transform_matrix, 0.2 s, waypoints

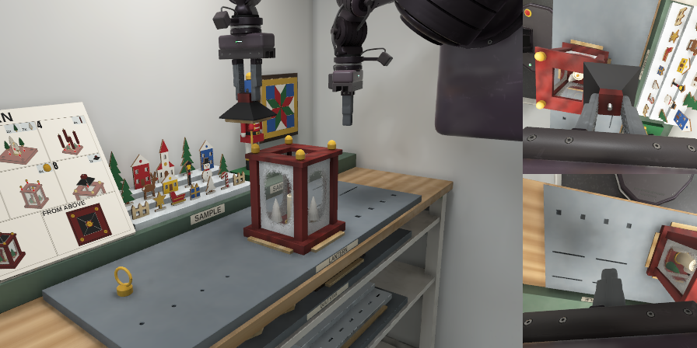R 448 -217 240, 0 0 -100, -27 96 0, 0. L 538 41 320, 1 0 -100, 99 12 1, 29. Base. Camera -83 719 391, 64 -73 -26, -76 -65 -3
right matrix: -0.964 -0.267 -0.002 0.448 -0.267 0.964 0.003 -0.217 0.001 0.003 -1.000 0.240; gripper: 0.000
left matrix: -0.118 0.993 0.005 0.538 0.993 0.118 0.001 0.041 0.000 0.005 -1.000 0.320; gripper: 0.029
base: 0.000 0.000 0.000

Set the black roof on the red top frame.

right matrix: -0.964 -0.267 -0.001 0.448 -0.267 0.964 0.003 -0.217 0.000 0.003 -1.000 0.240
left matrix: -0.057 0.998 0.004 0.490 0.998 0.057 0.003 0.021 0.003 0.004 -1.000 0.331; gripper: 0.000
